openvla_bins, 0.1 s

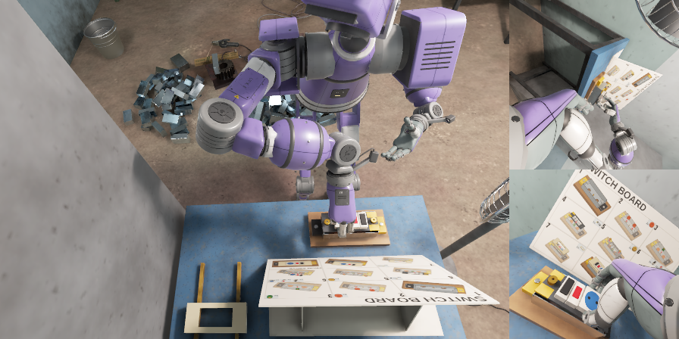R 239 138 823, 13 50 86, -4 87 -50, 37, tips 15 20 124, 25 72 126, 6 72 125, -10 43 56. L 436 -91 908, -71 -3 -71, 27 -94 -23, 96, tips 15 12 123, 21 -106 124, 4 -106 125, -13 -107 122. Base. Camera 1732, -12 -51 -86

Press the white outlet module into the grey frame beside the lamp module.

128 128 128 128 128 128 60 128 128 128 128 128 128 128 128 128 128 128 128 128 128 128 128 128 128 255 128 128 128 128 128 128 128 128 128 128 128 128 128 128 128
